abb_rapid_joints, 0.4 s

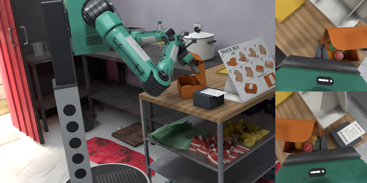R joints 29 32 -48 117 13 -88 54, 576 -157 160, 59 -2 -80, -1 -100 2, 2. L joints 48 30 -67 103 34 -66 37, 632 54 160, 52 -29 -80, -50 -87 -1, 2. Torso joints 767. Base. Camera -141 -1699 629, 23 92 -32, 96 -27 -10
T_ROB_R: MoveAbsJ [28.5,31.5,-48.4,116.8,13.1,-88.2,53.6], vmax, fine, tool0;
T_ROB_R: g_MoveTo 2.1;
T_ROB_L: MoveAbsJ [48.3,30.4,-66.9,103.3,33.6,-66.5,36.9], vmax, fine, tool0;
T_ROB_L: g_MoveTo 2.2;
Set_torso [766.9];
Set_base [0.0,0.0,0.0];

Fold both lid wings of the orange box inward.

T_ROB_R: MoveAbsJ [26.9,24.6,-51.1,114.8,-1.9,-95.5,67.2], vmax, fine, tool0;
T_ROB_R: g_MoveTo 0.0;
T_ROB_L: MoveAbsJ [43.2,26.0,-65.9,105.6,17.5,-73.6,55.3], vmax, fine, tool0;
T_ROB_L: g_MoveTo 0.3;
Set_base [0.2,0.1,0.0];
